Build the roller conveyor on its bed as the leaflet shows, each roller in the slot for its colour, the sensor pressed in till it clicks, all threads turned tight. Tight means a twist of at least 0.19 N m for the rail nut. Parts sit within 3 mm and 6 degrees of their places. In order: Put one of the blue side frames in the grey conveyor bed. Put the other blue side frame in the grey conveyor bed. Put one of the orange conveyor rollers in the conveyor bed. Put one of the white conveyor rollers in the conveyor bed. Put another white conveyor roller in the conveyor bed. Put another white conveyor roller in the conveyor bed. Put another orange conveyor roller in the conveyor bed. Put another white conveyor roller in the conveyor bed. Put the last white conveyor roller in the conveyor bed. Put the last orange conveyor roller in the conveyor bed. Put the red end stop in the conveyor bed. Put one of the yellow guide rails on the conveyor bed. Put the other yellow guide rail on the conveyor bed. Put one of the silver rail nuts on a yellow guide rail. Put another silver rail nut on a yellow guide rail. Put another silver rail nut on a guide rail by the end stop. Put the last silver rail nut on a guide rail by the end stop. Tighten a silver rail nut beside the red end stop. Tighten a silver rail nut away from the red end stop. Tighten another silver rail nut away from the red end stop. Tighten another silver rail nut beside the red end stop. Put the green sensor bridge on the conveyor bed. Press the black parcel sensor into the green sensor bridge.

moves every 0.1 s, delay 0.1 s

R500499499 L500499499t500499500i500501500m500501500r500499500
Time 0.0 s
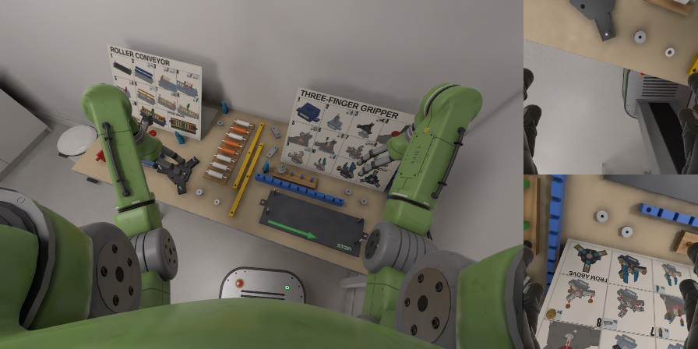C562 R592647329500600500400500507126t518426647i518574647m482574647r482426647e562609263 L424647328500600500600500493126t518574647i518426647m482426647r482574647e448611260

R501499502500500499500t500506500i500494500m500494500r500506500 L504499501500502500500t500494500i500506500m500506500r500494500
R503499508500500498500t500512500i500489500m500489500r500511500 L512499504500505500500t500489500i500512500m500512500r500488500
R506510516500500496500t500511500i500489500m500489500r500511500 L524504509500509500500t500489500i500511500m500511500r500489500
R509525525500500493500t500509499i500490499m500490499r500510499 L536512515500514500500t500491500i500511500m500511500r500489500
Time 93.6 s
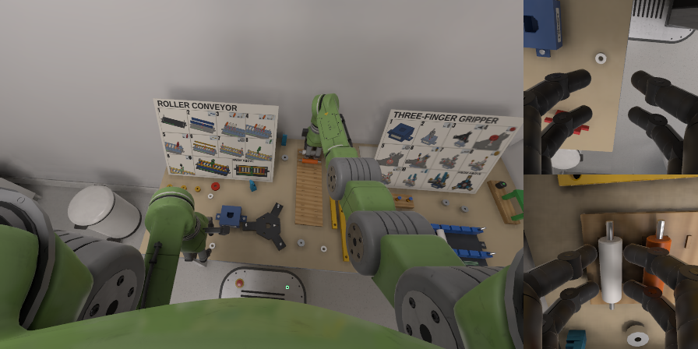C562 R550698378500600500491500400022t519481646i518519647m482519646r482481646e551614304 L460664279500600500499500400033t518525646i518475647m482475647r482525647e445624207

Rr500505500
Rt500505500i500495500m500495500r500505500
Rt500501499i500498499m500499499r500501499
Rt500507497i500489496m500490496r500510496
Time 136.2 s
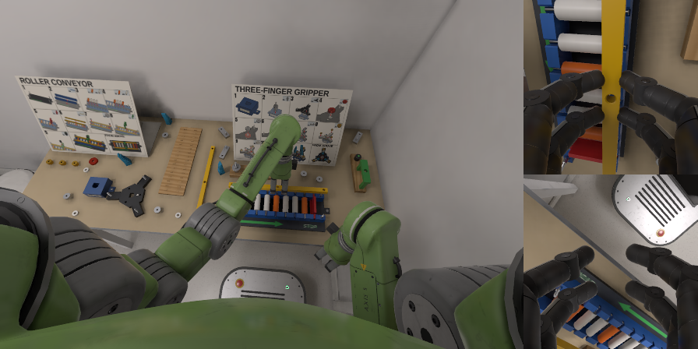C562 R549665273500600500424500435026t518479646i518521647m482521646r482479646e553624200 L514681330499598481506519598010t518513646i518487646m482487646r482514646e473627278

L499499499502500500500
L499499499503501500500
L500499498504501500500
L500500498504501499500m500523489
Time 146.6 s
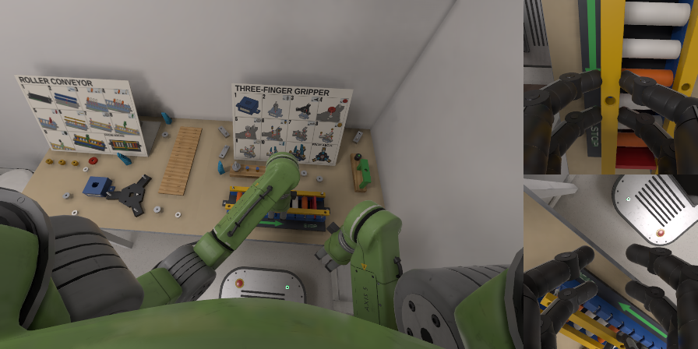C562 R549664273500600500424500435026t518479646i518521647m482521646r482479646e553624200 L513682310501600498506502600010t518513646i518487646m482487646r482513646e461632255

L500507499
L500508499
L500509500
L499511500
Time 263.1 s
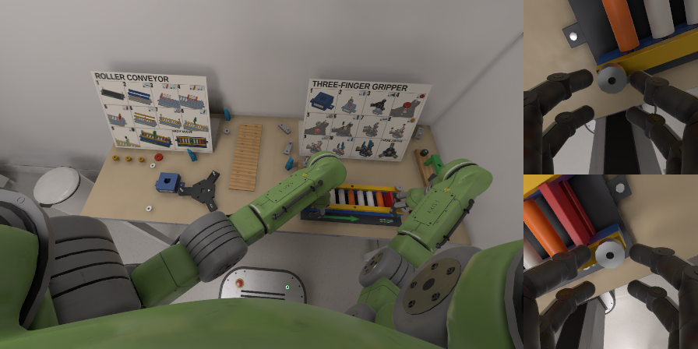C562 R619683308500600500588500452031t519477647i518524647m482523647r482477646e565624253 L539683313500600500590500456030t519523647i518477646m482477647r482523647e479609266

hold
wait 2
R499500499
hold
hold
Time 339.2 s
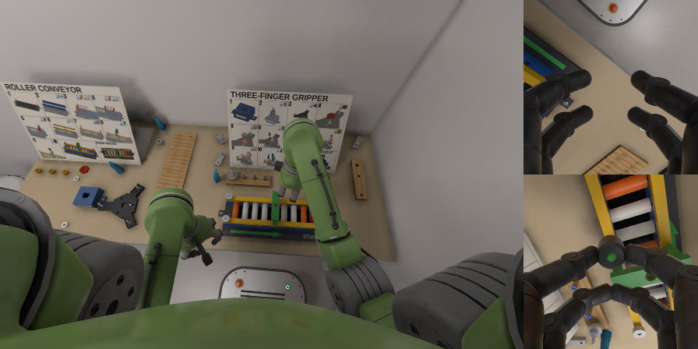C562 R519660317501600501468501405017t518484645i518518646m482505641r482495641e547623250 L460664279500600500418501442033t518524647i518475647m482476647r482524646e445624207

R467502484499499501500
R481505491
R491505495
hold
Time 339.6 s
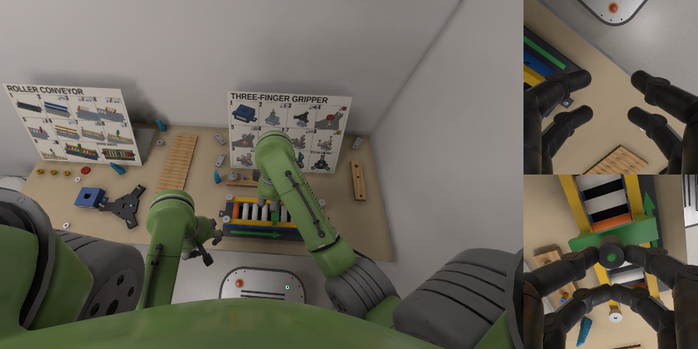C562 R507662311501600500469501405017t518484645i518518646m482505641r482495641e546619248 L460666279501600501418501442033t518524647i518475647m482476647r482524646e445626207

hold
hold
R501501500498500501500
R501503500497501501500
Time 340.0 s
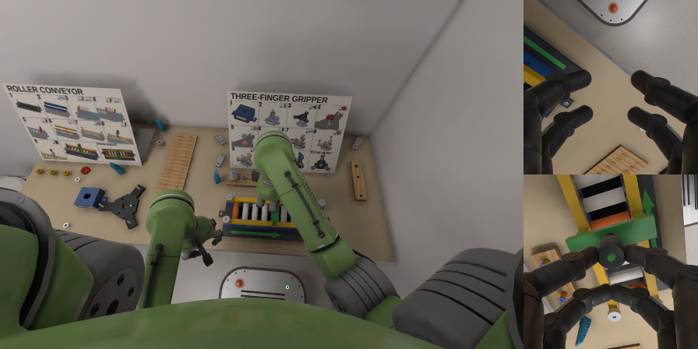C562 R507662311500600500469500405017t518484645i518518646m482505641r482495641e546620248 L460666279500600501418501442033t518524647i518475647m482476647r482524646e445626207

R500505500
R500508500
R500508500
R501508500
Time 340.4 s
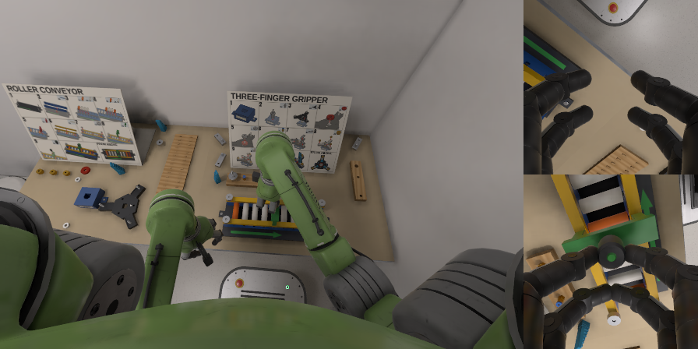C562 R507665311499600497468497405017t518484645i518518646m482505641r482495641e546620249 L460666279501600501418501442033t518524647i518475647m482476647r482524646e445626207

R501508499
R500508499
R500508499t500524488i500462477
R500508500
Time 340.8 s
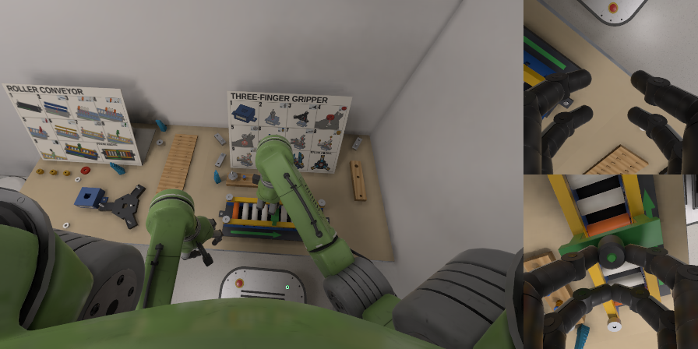C562 R507668311499600498468498405017t518485645i518518646m482505641r482495641e546622248 L460666279500600501418501442033t518524647i518475647m482476647r482524646e445626207

R501511500
R501513499
R501512499t500525487i500463479
hold
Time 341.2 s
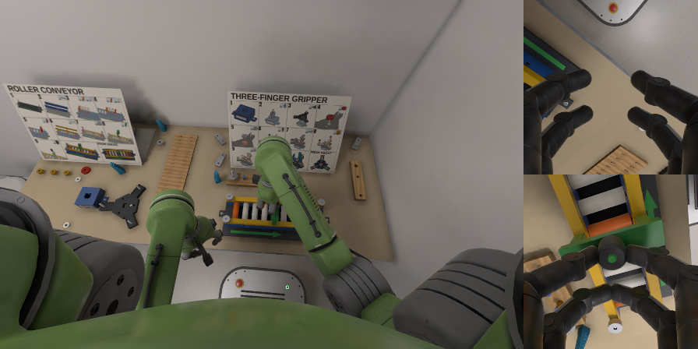C562 R507669312500600499468499405017t518485645i518518645m482505641r482495641e546622249 L460666280500600501418501442033t518524647i518475647m482476647r482524646e445626208

hold
hold
R501506498t500512495i500479492m500488494r500512494
R501502498t500499500i500499500m500499500r500501500
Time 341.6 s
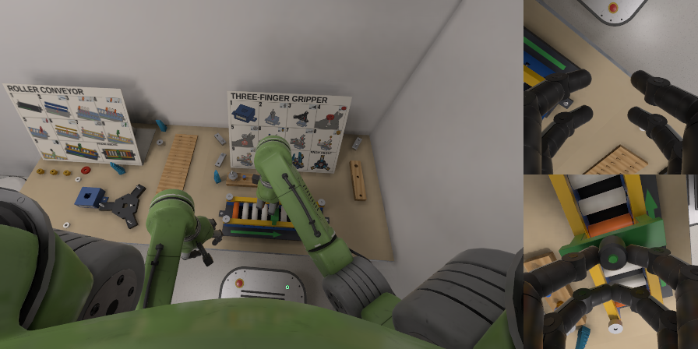C562 R507669312500600498468498405017t518486644i518519645m482505641r482495641e546622249 L460666280500600501418501442033t518524647i518475647m482476647r482524646e445626207

R501502499i500501500m500501500r500499500
Rt500499500i500501500m500501500r500499500
Rt500499500i500501500m500501499r500499499
Rt500498500i500502500m500502500r500498500
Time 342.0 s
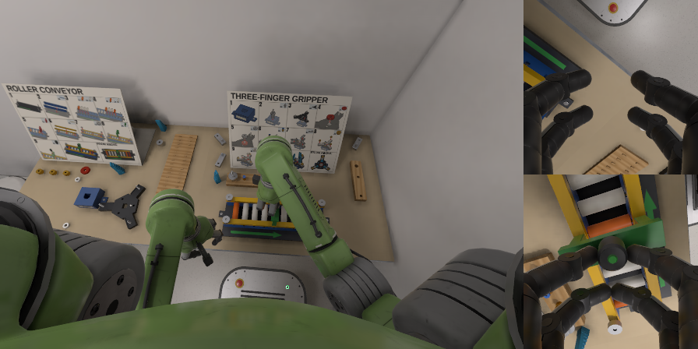C562 R507669311500600497468497405022t518483645i518521645m482507642r482493642e546622248 L460666279501600500418501442033t518524647i518475647m482476647r482524646e445625207

R500500499t500494500i500505500m500510502r500490502
Rt500493501i500505501m500513504r500487504
Rt500495502i500502501m500512504r500488504
Rt500499502m500508503r500492503
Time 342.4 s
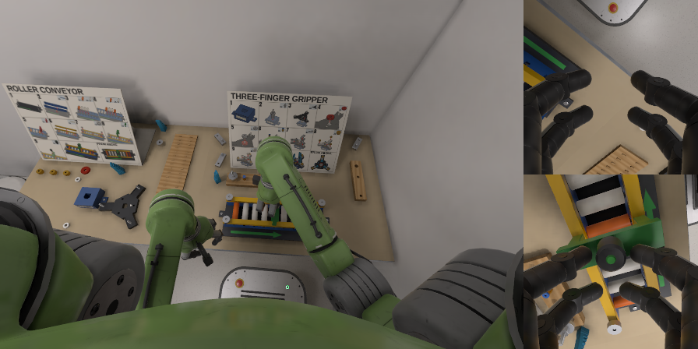C562 R507669311499600498468498405033t518476645i518525646m482517644r482482645e546622248 L460666279501600501418501442033t518524647i518475647m482476647r482524646e445626207

Rm500505501r500495501
R500495500
R500487500m500502500
R502480498
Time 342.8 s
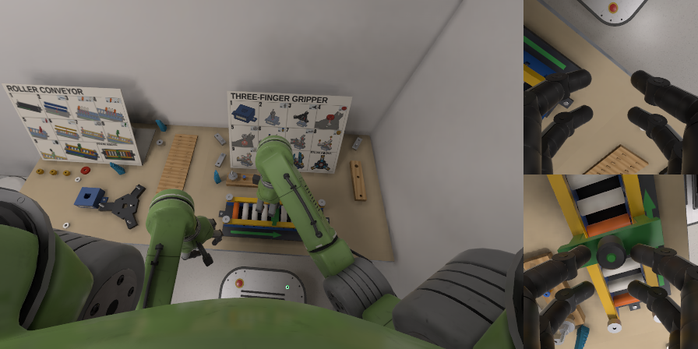C562 R507668311500600498468498405033t518476647i518525646m482523646r482476646e546622248 L460666279500600501418501442033t518524647i518475647m482476647r482524646e445626207

R505476496500502500500
R513477489500506500500
R524482479500512500500e513495478
R532489470500516499500e518502468
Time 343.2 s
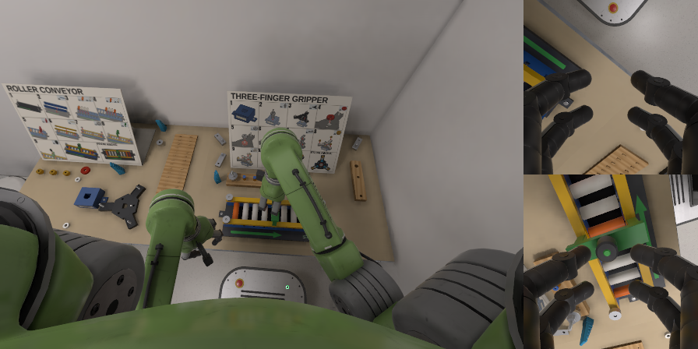C562 R511658308499600498463498407033t518476647i518525646m482524646r482476646e547617246 L460666279501600500418501442033t518524647i518475647m482476647r482524646e446625207

R536498466500518499500e520504461
R532504468500517499500e518501462
R525507474499513499500e513500469
R515505484499508499500e508500481
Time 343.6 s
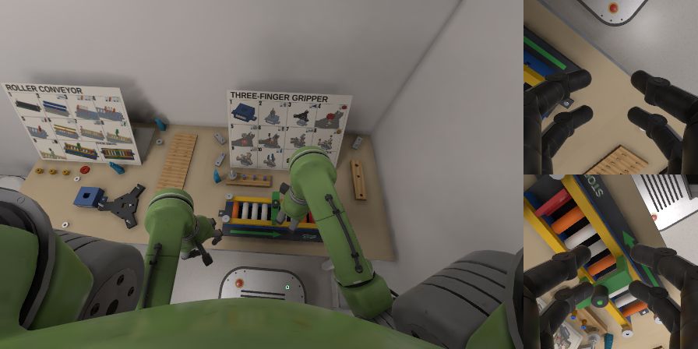C562 R524656296499600500441499419033t518476647i518525646m482524646r482476646e555617232 L459665279501600501418501442033t518524647i518475647m482476647r482524646e445625207

R506503493 Le499496500
hold
hold
R500501500
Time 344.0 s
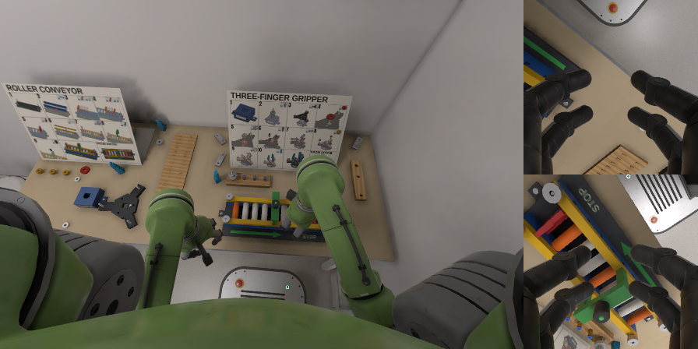C562 R527658293500600499438499422033t518476647i518525646m482524646r482476646e557617226 L460665279500600500418501442033t518524647i518475647m482476647r482524646e445624207

hold
hold
R501501500
hold
hold
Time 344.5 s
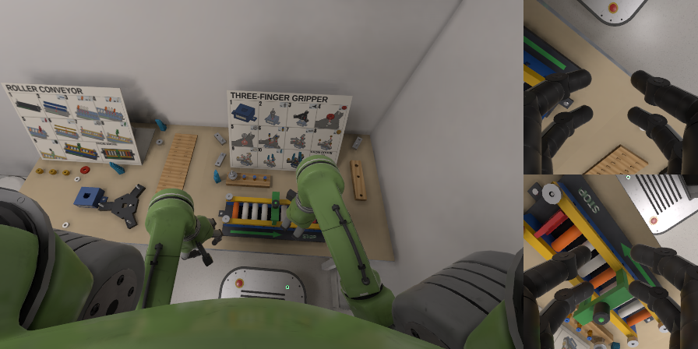C562 R527658293500600499438499422033t518476647i518525646m482524646r482476646e557617226 L459665279500600501418501442033t518524647i518475647m482476647r482524646e445624207

hold
B496500500
B484500500
B470500501
B460499501
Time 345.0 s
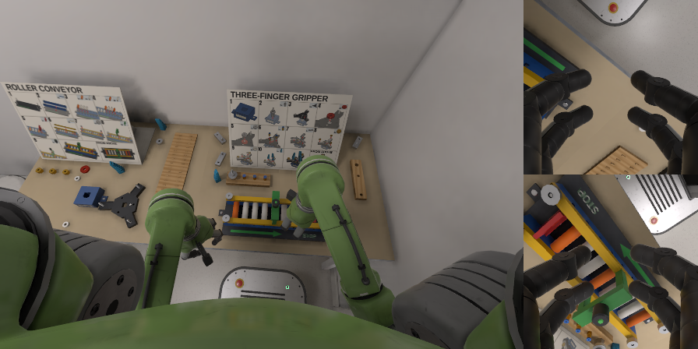C562 R527658292500600498438499422033t518476647i518525646m482524646r482476646e557617224 L459665278500600500418500442033t518524647i518475647m482476647r482524646e445624205

B458499501
B464500501
B479500500
hold
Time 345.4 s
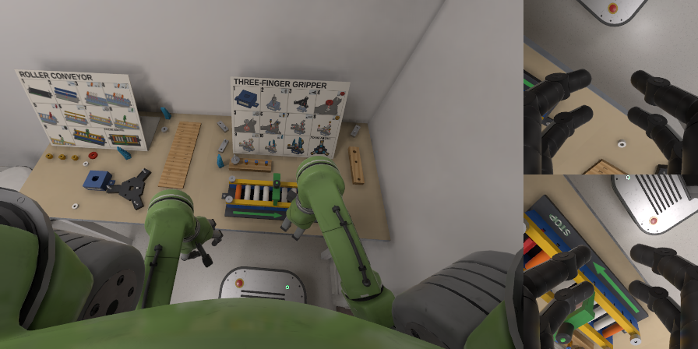C562 R527658294500600500438500422033t518476647i518525646m482524646r482476646e557617229 L459665280500600501418501442033t518524647i518475647m482476647r482524646e445625209

hold
hold
hold
hold
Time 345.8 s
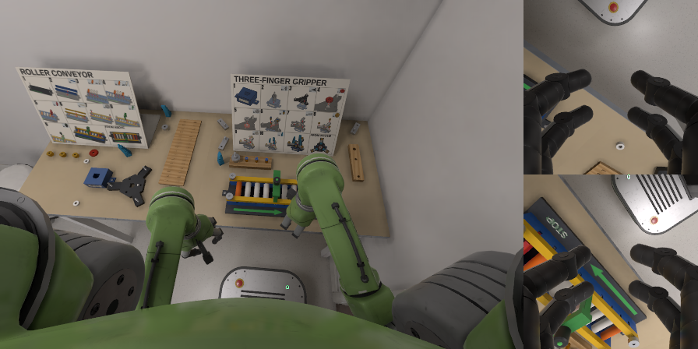C562 R527658293500600498438499422033t518476647i518525646m482524646r482476646e557617225 L459665279500600500418500442033t518524647i518475647m482476647r482524646e445625206

hold
hold
hold
hold
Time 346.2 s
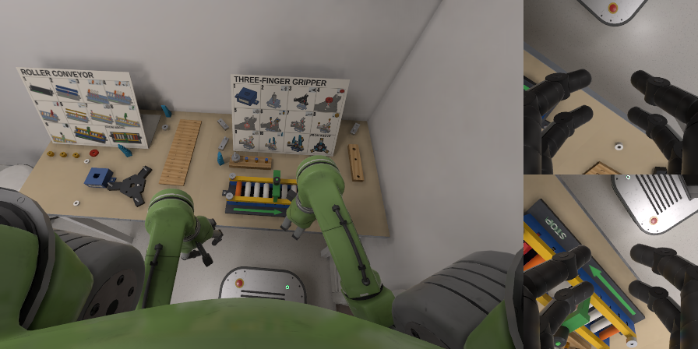C562 R527658293500600499438499422033t518476647i518525646m482524646r482476646e557617228 L460665280500600501418501442033t518524647i518475647m482476647r482524646e445625208

hold
R507502495500502500500
R515504486500505500500
R526507477500509500500
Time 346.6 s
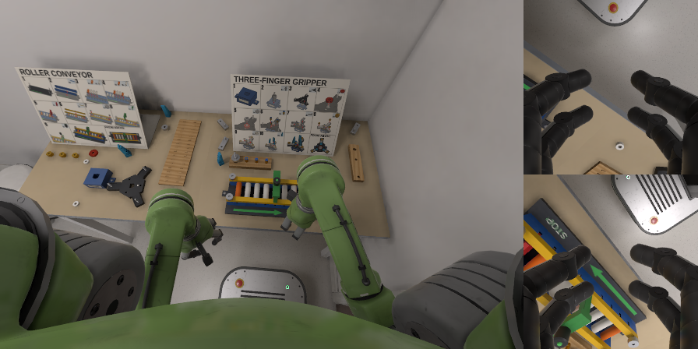C562 R528658292500600499437499422033t518476647i518525646m482524646r482476646e558617225 L460665279500600500418501442033t518524647i518475647m482476647r482524646e445624206

R533509471501512500500
R536510469500512499500
R534510471500512499500
R528509477500510499500
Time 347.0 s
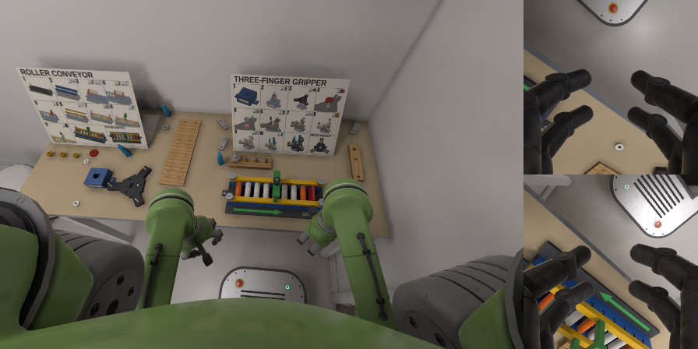C562 R540662282499600500426499433033t518476647i518525646m482524646r482476646e559621211 L459665279501600501418501442033t518524647i518475647m482476647r482524646e445624207

R520507484500507499500
R511503492499504499500e491509493 Le500499500
R504501497
hold
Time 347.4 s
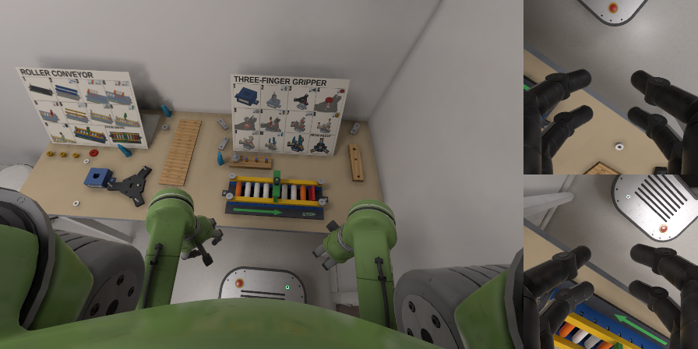C562 R549664274500600500419500441033t518476647i518525646m482524646r482476646e554623201 L460665279501600501418501442033t518524647i518475647m482476647r482524646e445624207

hold
hold
hold
hold
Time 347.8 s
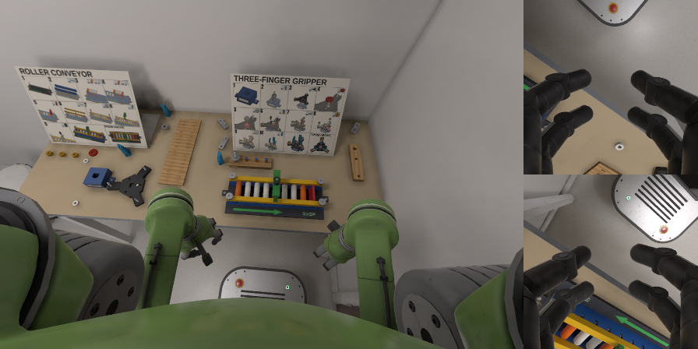C562 R549664274500600500419500441033t518476647i518525646m482524646r482476646e554623201 L459664279500600501418501442033t518524647i518475647m482476647r482524646e445623207

hold
hold
hold
hold
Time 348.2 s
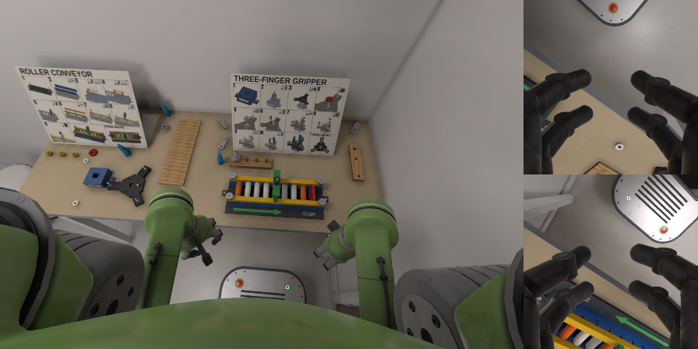C562 R549664274500600500419500441033t518476647i518525646m482524646r482476646e554623201 L460664279500600501418501442033t518524647i518475647m482476647r482524646e445623207

hold
hold
hold
hold
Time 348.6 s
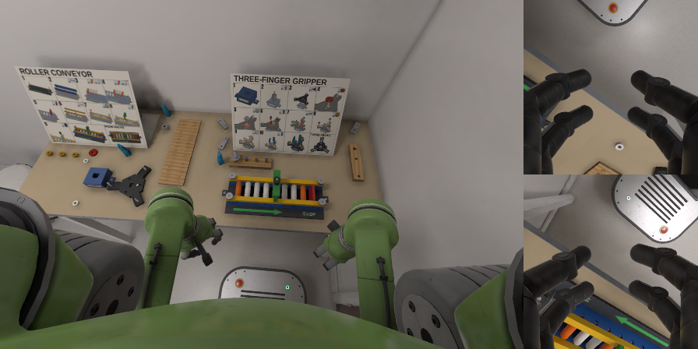C562 R549664274500600500419500441033t518476647i518525646m482524646r482476646e554623201 L459664279500600501418501442033t518524647i518475647m482476647r482524646e445623207

done
